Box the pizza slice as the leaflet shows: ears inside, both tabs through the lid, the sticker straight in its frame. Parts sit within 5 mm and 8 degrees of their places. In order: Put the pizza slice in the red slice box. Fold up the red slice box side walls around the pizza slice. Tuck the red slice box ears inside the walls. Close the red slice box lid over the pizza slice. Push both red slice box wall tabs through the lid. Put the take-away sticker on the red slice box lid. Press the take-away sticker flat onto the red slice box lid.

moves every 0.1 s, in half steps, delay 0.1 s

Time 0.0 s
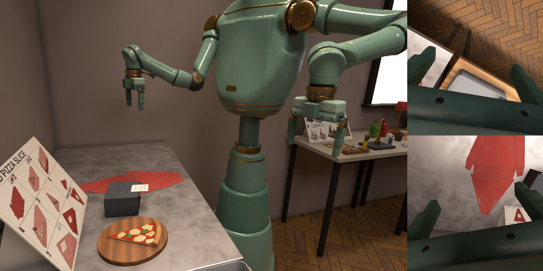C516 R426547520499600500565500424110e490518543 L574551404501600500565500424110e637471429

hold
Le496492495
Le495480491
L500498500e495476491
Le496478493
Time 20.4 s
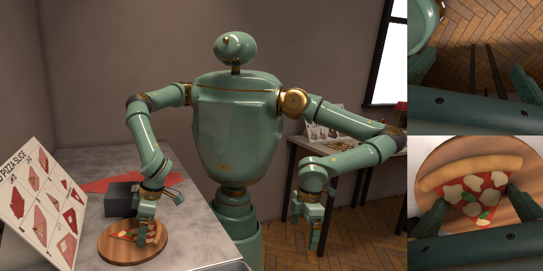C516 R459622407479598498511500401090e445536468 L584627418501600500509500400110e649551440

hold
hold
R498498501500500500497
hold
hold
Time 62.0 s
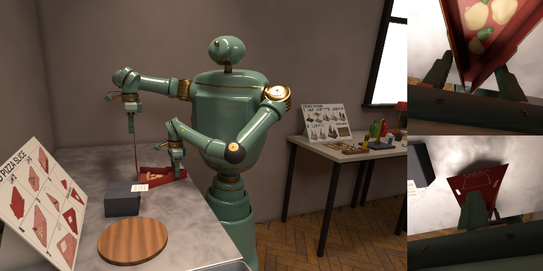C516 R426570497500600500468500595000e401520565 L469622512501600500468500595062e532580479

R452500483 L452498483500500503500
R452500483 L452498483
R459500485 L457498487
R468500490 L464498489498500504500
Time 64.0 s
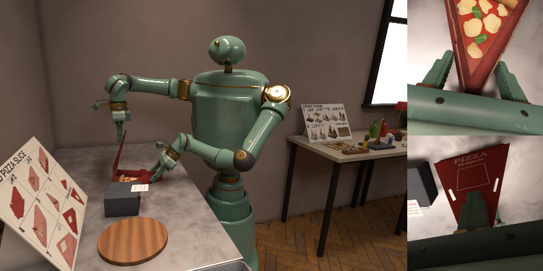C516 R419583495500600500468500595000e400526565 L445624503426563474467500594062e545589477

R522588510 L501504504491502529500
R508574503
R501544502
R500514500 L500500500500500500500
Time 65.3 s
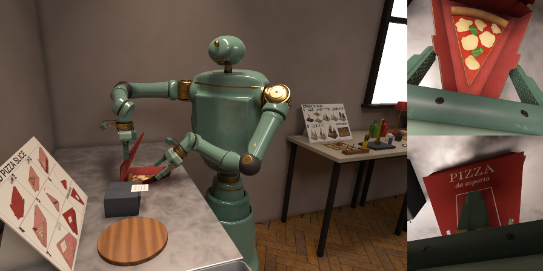C516 R421599496500600500468500595000e400534564 L450617506428565476468500595110e548591477

L501492502500500497500
hold
hold
R497470500 L489502496
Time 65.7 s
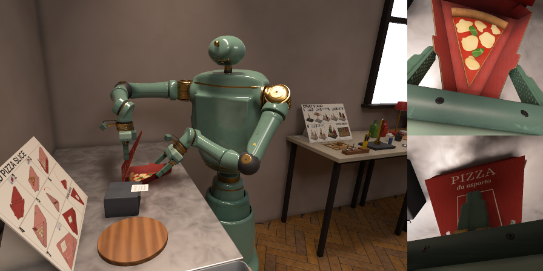C516 R421599496500600500468500595000e400534564 L451615506429567476468500595110e547590477

R490442495 L478506493
R475430490 L471510491
R460432484 L470514489
R442440478 L474518491500500503500
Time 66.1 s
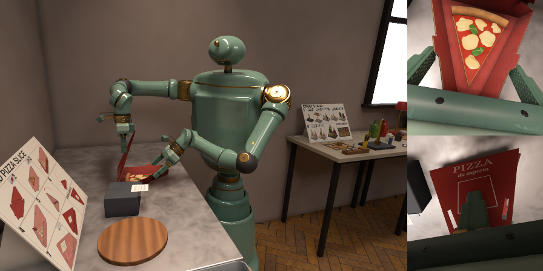C516 R417586494500600500468500595000e400527564 L445617504430567476468500595110e544588478

R428450475 L484520493497500508500
R421456473 L495520497495498515500
R421456473 L504522502494498518500
R432462476 L511518504494500518500
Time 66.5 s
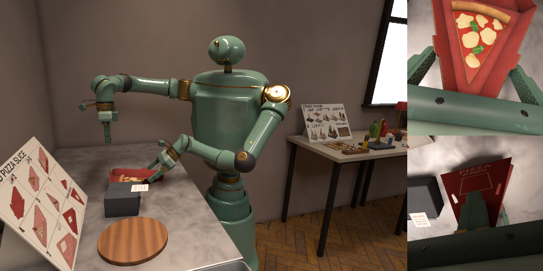C516 R401576489501600500468500595000e402522560 L442622503425560474467500594110e545590478

R445470482 L515510505495502515500
R468482490 L518506506498500510500
R490494498 L516502507498500507500
hold
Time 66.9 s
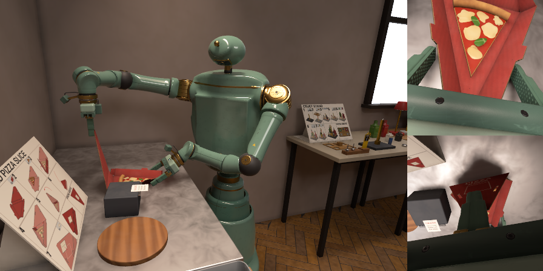C516 R391570485501600500468500595000e403519557 L446624504419552472467499594110e550593478

hold
hold
hold
hold
R500480500 L501498502500500500461
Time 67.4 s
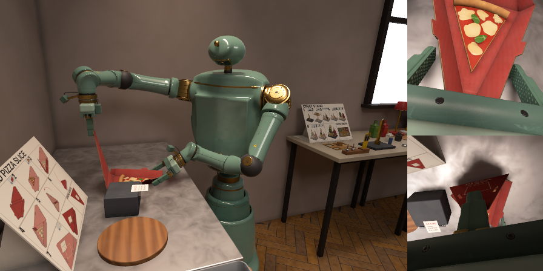C516 R391570485500600500468500595000e403519557 L446624504419551472468500595110e550593478

R504464502
R525468508500500497500
R552482518503500492500
R582502528505500488500 L502502499500500500497
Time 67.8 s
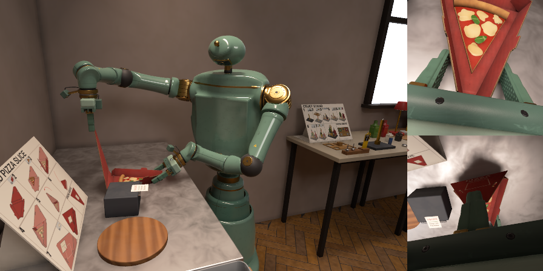C516 R395564486502600500468500595000e403517558 L446624504419551472468500595071e550593478

R606522535505500485500
R613532540506500482500e491518526 L500500500
R609538538506500482500e493522519
R597560533507498481500e494540508
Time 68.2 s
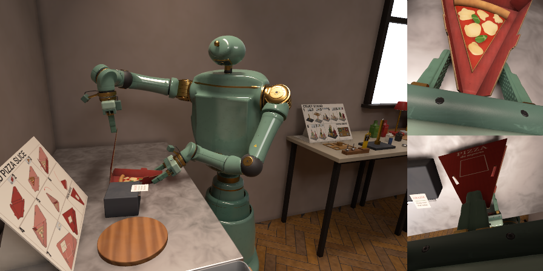C516 R418570494513599504468500595000e401521564 L446624504419551472468500595069e550593478

R579586527507500478500
R568602524508500475500
R565608523509500477500
R564610522507500478500
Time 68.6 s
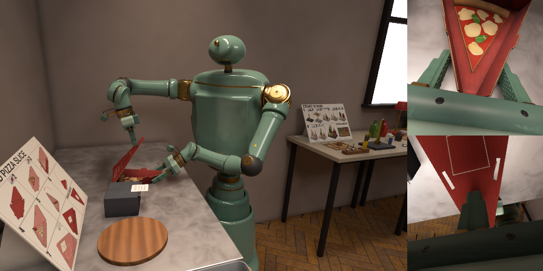C516 R435589500528595510467499595000e400534564 L446624504419551472468500595069e550592478

R562608520506500479500
R554596520504500480500
R544578518504502483500
R526544509502502490500
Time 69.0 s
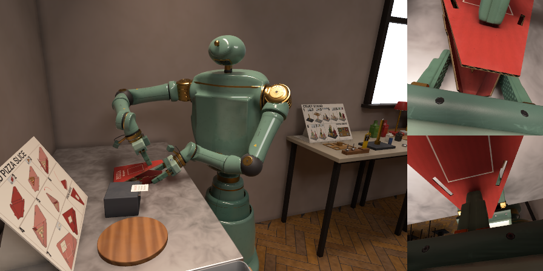C516 R447611504542590515467500594000e402547563 L446624504419551472468500595069e550592478

R510514502
L500498500500500500500
hold
R505510503
R504496502500498500500
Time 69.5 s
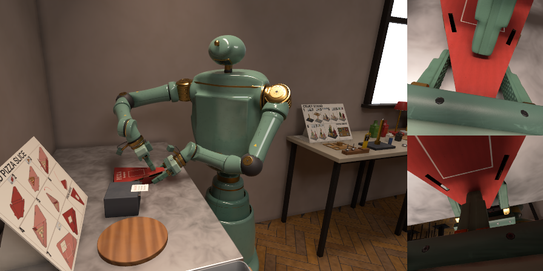C516 R448613504544589515468500595000e402547563 L446624504419552472467500595069e550592478

R501476502500498503500
R493448498498500507500
R486430496497500508500
R481420493497500508500
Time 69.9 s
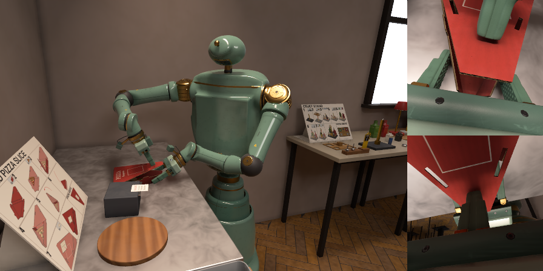C516 R447603504540591514467500595000e401542564 L446624504419551472467500595069e550592478

R475412490496500511500
R472408489496500511500
R472406492496500511500
R472408492498500513500
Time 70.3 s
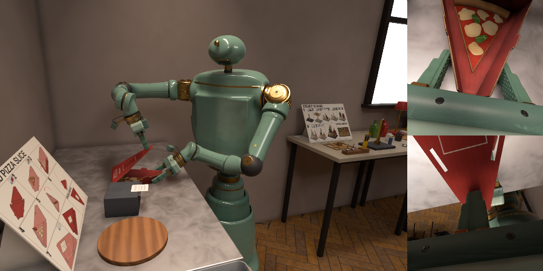C516 R441583502532594510468501595000e400532565 L446624504419551472467500595069e550592478

R474410491499500511500
R477420491498500510500
R481436493497500508500
R489464496
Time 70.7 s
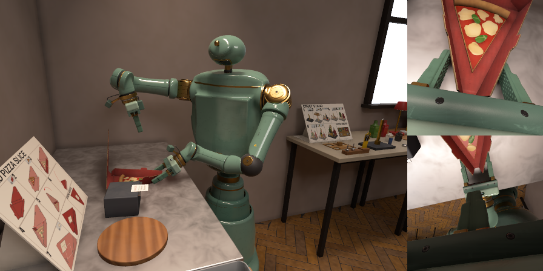C516 R436565500525597508468500595000e401522564 L446624504419551472467500595069e550592478

hold
hold
hold
hold
hold
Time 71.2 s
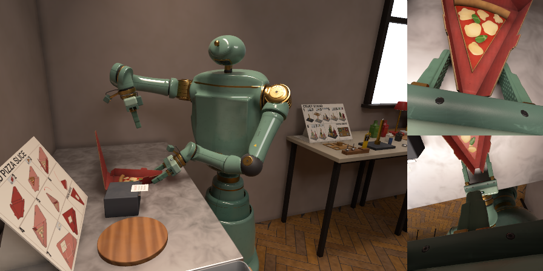C516 R435564500525597508468500595000e401521564 L446624504419551472467500595069e550592478

R511530504502500496500e498510501
R522564507503500492500
R526586509504500489500
R528596511504500486500
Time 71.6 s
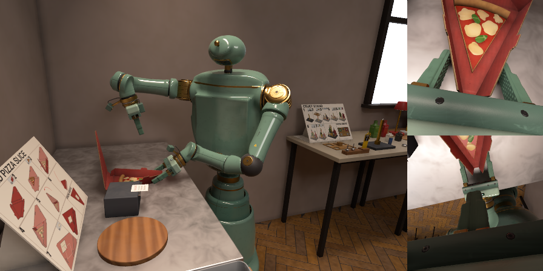C516 R439576501530595511468500595000e400527564 L446624504419551472467500595069e550592478

R529602512504500486500
R532602512504500486500
R530600511504500486500
R530598511502500487500
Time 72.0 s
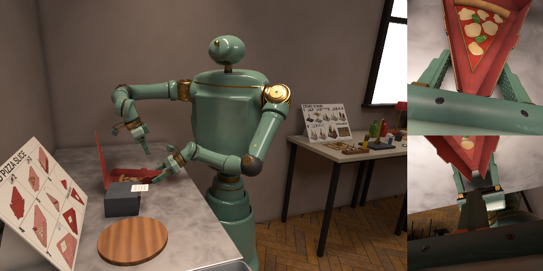C516 R445599503540591514467499595000e401540564 L446624504419551472467500595069e550592478

R530586511502500490500
R528576511
R523560509
R519546507
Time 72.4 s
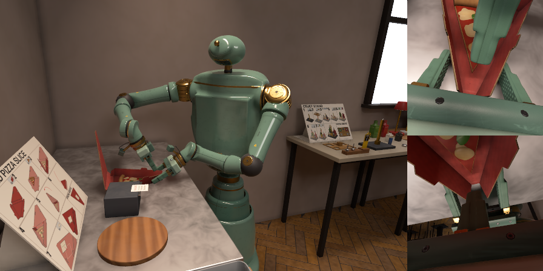C516 R452617506544588516467500594000e403549562 L446624504419551472467500595069e550592478

R515534505500502500500
R511526504
R505518503
R501512502
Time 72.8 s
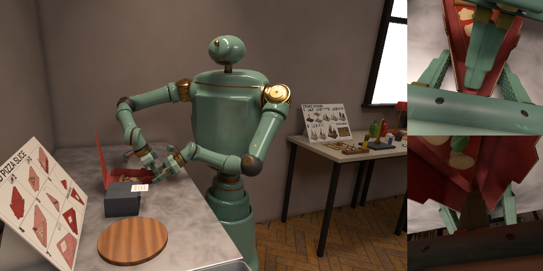C516 R454623506544588515468500595000e404553562 L446624504419551472467500595069e550592478

R496506498
R492502497
R492498497
R492498497
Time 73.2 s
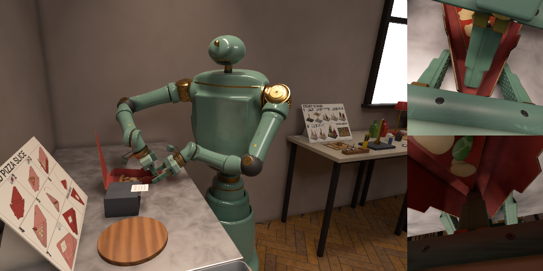C516 R453624506544588515468500595000e404553562 L446624504419551472467500595069e550592478

R490498498
R492500499
R496500498
hold
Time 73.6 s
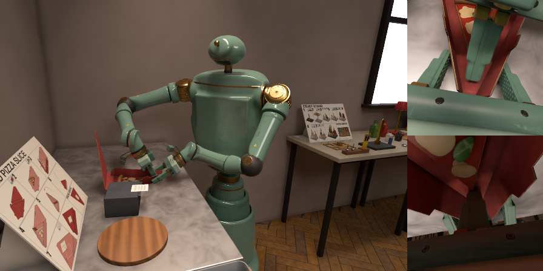C516 R451624505544588515468500595000e404553562 L446624504419551472467500595069e550592478

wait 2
R498498501
R497498500
hold
R500498500
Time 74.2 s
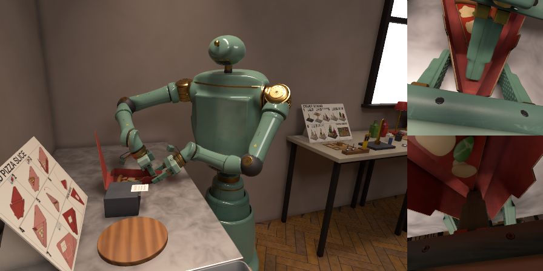C516 R450624505544588515468500595000e404553562 L446624504419551472467500595069e550592478

R504488502
R504472502
R492446497497500505500e490464503
R478420493496500511500
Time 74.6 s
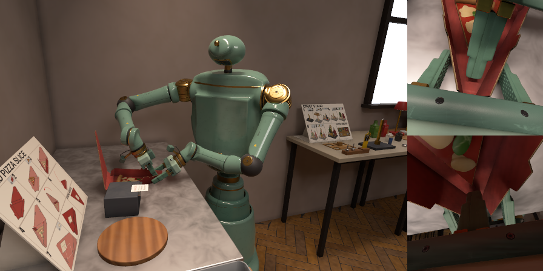C516 R450619505544589515468500595000e402549563 L446624504419551472467500595069e550593478

R467400489496500514500
R460386487496498517500
R457380487494498518500
R456380485494500518500
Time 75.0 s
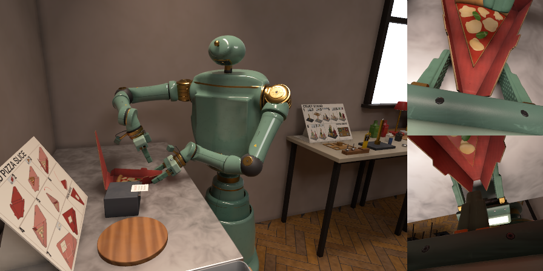C516 R442596502533594511468500595000e400535564 L446624504419551472467500595069e550593478

R450388482496500517500
R438394477496500517500
R423404471494500518500
R410416469494498518500
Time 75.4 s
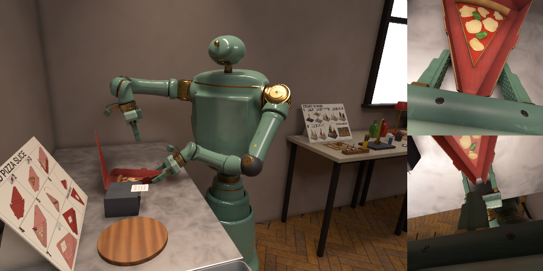C516 R430572498520598506468500595000e401522564 L446624504419551472467500595069e550593478

R406424467494498518500
R402432465494500518500
R401454464496500517500
R399480465498500513500
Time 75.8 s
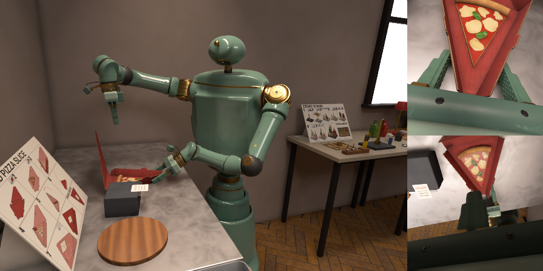C516 R409556491508600502468501595000e403512560 L446624504419551472467500595069e550593478

R403500467496500511500
R414514471496500511500
R442542481
R471564491
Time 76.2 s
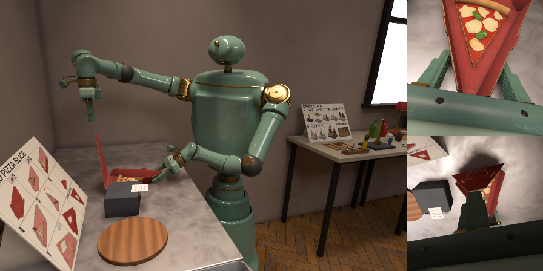C516 R389557484501600500468500595000e405513553 L446624504419551472467500595069e550593478

R486568496
R494558500
R500534500
hold
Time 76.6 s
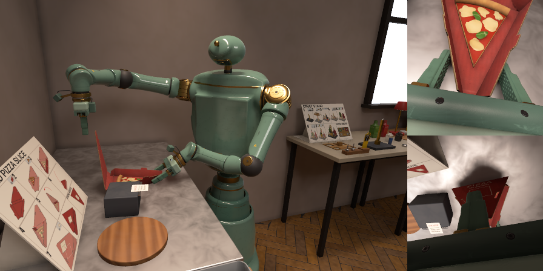C516 R387571483501600501468500595000e404520553 L446624504419551472467500595069e550593478

hold
hold
R534496513498500501500 L500500500500500500490
R570492524
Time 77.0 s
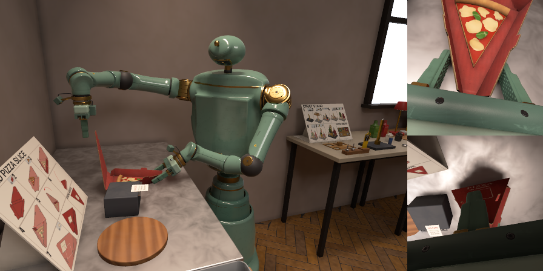C516 R388571484500600500468500595000e403520556 L446624504419551472467500595069e550593478

R585492532 L503500503
R591498533
R597514533
R597532533 L500500500
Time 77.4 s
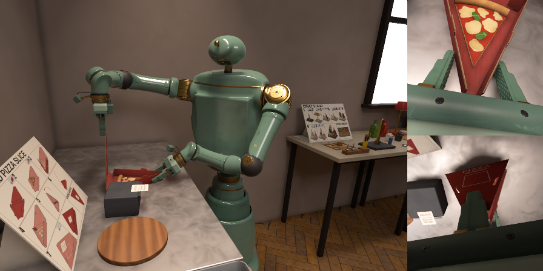C516 R407571490499600499468500595000e401521563 L446624504419551472467500595060e550593478

R569544525
R539552514
R530566511
R529578512e499532498
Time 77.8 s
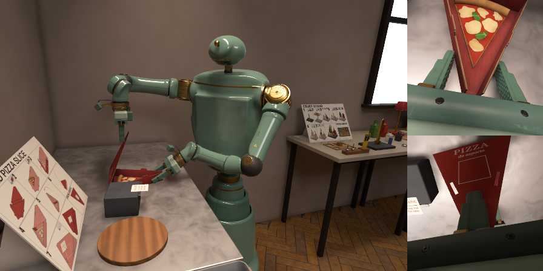C516 R420581494499600500468500595000e400527564 L446624504419551472468500595060e550593478

R516580507
R505572503
R501542502
R500512500
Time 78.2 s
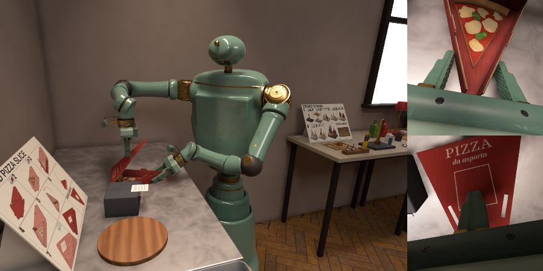C516 R423598496500600500468500595000e400533564 L446624504419551472468500595060e550593478

hold
hold
R515510505 L500500500500500500490
R528522511 L500500500500500500490
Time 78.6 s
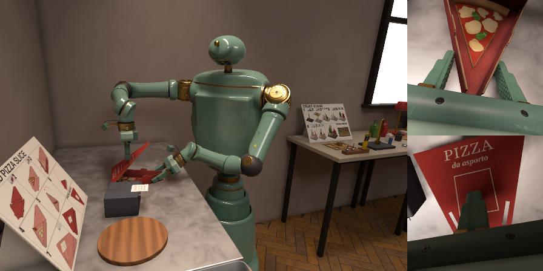C516 R424599496500600500468500595000e400534564 L446624504419551472468500595060e550593478

R530532511 L500500500500500500490
R529536509
R528540511
R523540509
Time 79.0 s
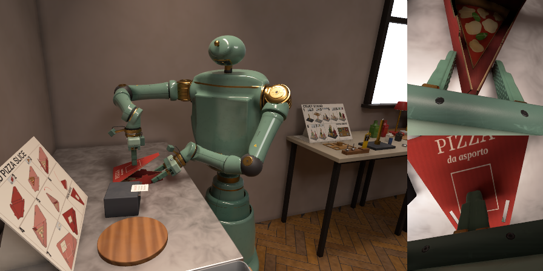C516 R430608498500600500467500595000e401538563 L446624504419551472467500595053e550593478

R518534506
R511526504
R505514503 L500500500500500500509
hold
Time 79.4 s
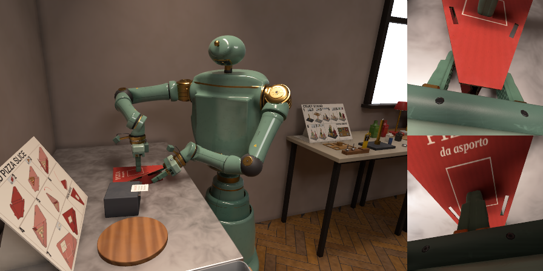C516 R433613499500600500467500595000e401541562 L446624504419551472467500595054e550593478

hold
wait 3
L500500500500500500514
L500500500500500500505
hold
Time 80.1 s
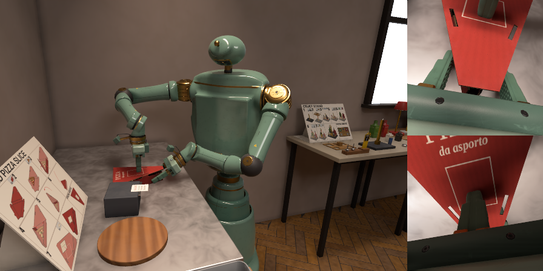C516 R433613499500600500467500595000e401541562 L446624504419551472467500595059e550593478

hold
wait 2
R503504500
R507508502
R507508502
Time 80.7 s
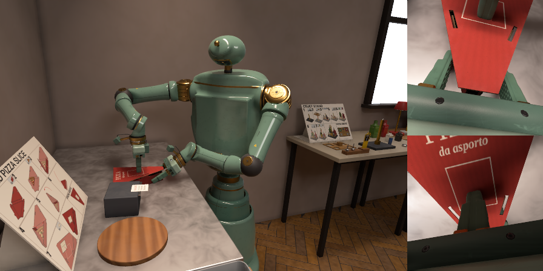C516 R434614499500600500467500595000e401542562 L446624504419551472467500595059e550593478

hold
hold
hold
R501504502
R503508503
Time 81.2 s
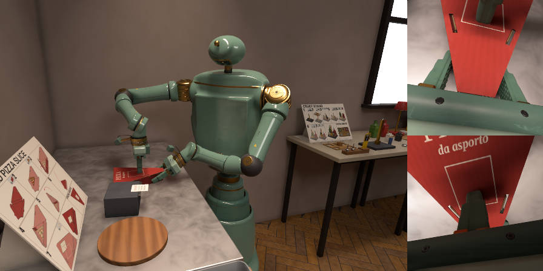C516 R434615499500600500467500595000e401542562 L446624504419551472467500595059e550593478

R501510502
R501508502
hold
hold
L501498502500500500531
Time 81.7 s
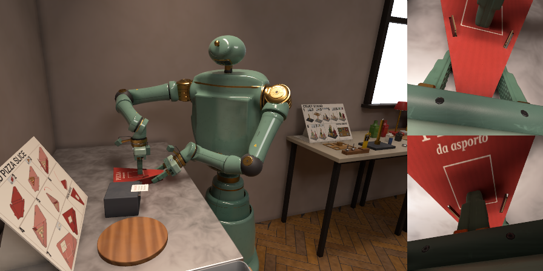C516 R434616500500600500467500595000e401543562 L446624504419551472467500595059e550593478

hold
hold
hold
R500502500499500498500 L502492499
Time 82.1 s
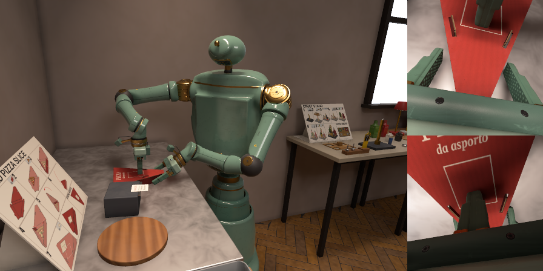C516 R434616500500600500467500595000e401543562 L446624504419551472467500595090e550593478

R500494500496500498500 L503476500
R500486500493500498500 L506458500
R501478502492500497500 L507442502502500499500
R500476503492500497500 L507438489510494502500
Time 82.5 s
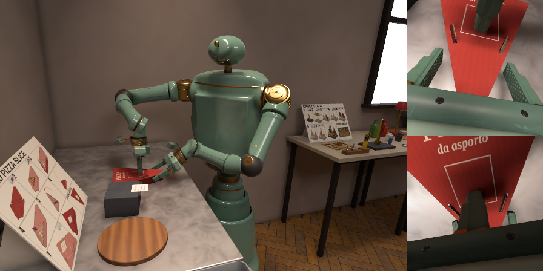C516 R434614499501600496467504594000e401542565 L447617504419551472467500595090e550592477

R497476503492500497500 L510448468524488506500
R492478507492500497500 L513464444539480512500
R488480510493500498500 L516474426553472515500
R483480514493500498500 L516482418560466515500
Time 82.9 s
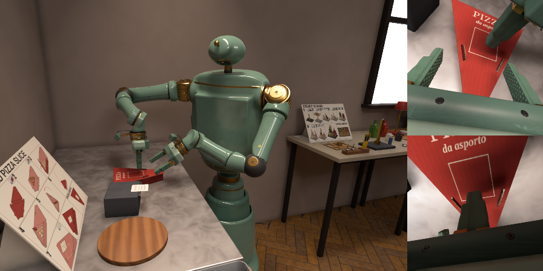C516 R433609501504599490468511594000e400541571 L450607495419553475457476587090e557592473

R477482520492500497500 L517486415563466515500
R474482522492500497500 L518484413563466515500
R475482524493500498500 L518484413560464515500
R474482522492500499500 L518484413560464512500
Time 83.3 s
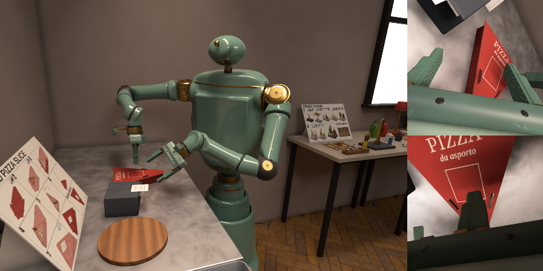C516 R428605505506598484468517593000e399539582 L453604476419555480443436551090e566593470

R473482523492500497500 L518484413560464512500
R474484522492500497500 L516486420557466512500
R479488518493500498500 L515488432549472508500
R486490512493500498500 L511490451534480505500e505500496
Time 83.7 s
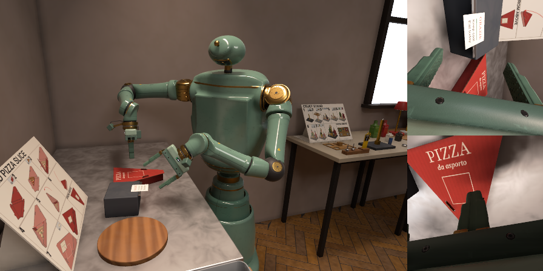C516 R422602510507597477468524592000e400537592 L457601457420557484442419501090e570592467

hold
R500498503 L500500497
hold
L501500502500500500500
